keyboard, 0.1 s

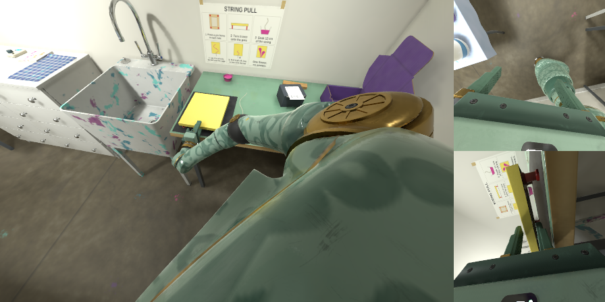R -132 530 518, 20 0 98, 0 100 0, 28. L -450 338 -181, 0 100 0, 66 0 75, 110. Base. Head -49 55. Camera 563, 0 82 57, 100 0 0

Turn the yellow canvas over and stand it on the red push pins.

R> a2 r4 s12 k1 e1 j1
